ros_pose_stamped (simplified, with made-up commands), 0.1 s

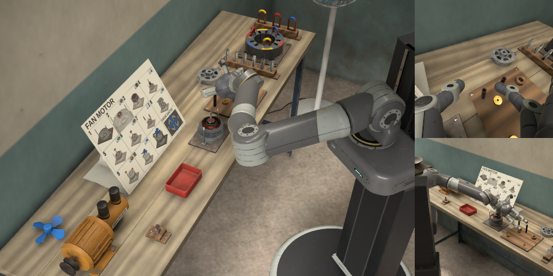R 271 -634 114, 6 -80 -60, -100 -9 2, 60, tips 0 -51 176, 30 125 157, 0 32 178, -30 124 157. Base. Camera 1038 910 1442, -31 -66 -68, -90 43 -1
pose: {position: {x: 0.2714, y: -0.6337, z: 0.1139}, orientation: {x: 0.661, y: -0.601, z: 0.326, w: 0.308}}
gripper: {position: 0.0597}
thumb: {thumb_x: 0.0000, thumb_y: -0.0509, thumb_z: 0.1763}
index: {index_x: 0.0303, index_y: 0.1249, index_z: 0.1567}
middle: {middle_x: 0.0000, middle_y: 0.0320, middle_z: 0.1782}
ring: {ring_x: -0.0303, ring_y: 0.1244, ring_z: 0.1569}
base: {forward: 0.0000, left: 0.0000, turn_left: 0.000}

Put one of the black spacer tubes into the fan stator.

pose: {position: {x: 0.2676, y: -0.6392, z: 0.1108}, orientation: {x: 0.665, y: -0.582, z: 0.338, w: 0.322}}
gripper: {position: 0.0411}
thumb: {thumb_x: 0.0000, thumb_y: -0.0393, thumb_z: 0.1763}
index: {index_x: 0.0303, index_y: 0.1257, index_z: 0.1566}
middle: {middle_x: 0.0000, middle_y: 0.0241, middle_z: 0.1782}
ring: {ring_x: -0.0303, ring_y: 0.1241, ring_z: 0.1569}
base: {forward: -0.0001, left: 0.0000, turn_left: 0.000}
